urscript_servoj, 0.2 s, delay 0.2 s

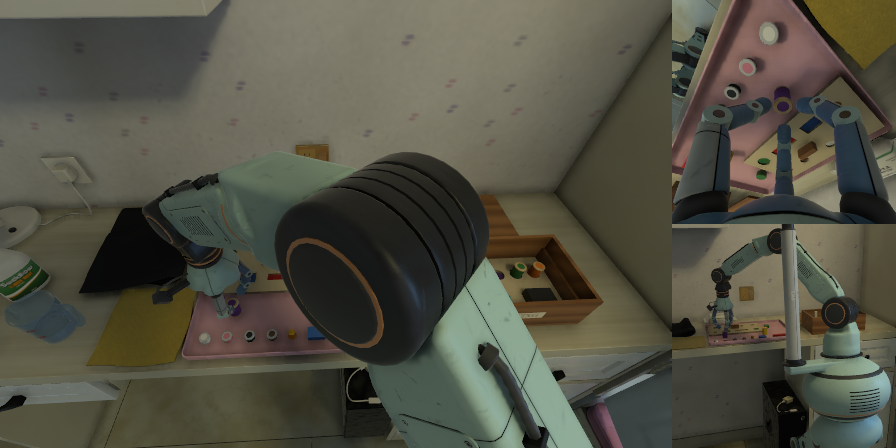R joints -46 34 82 -12 56 42, 399 407 64, 6 0 -100, 98 18 6, 33, tips 0 -25 146, 21 13 147, -21 12 147. Torso joints 208. Base. Head -3 46. Camera 57 206 617, 70 -3 -72, -5 -100 0
servoj([-0.8008, 0.5877, 1.4263, -0.2121, 0.9716, 0.7313])
rq_move(195)
set_thumb([0.000, -0.025, 0.146])
set_index([0.021, 0.013, 0.147])
set_middle([-0.021, 0.012, 0.147])
set_torso([0.208])
set_base([0.000, 0.000, 0.0000])
set_head([-0.0494, 0.7977])

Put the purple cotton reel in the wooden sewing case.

servoj([-0.7977, 0.6052, 1.4384, -0.2159, 0.9420, 0.7355])
rq_move(194)
set_thumb([0.000, -0.025, 0.147])
set_index([0.022, 0.013, 0.147])
set_middle([-0.021, 0.013, 0.147])
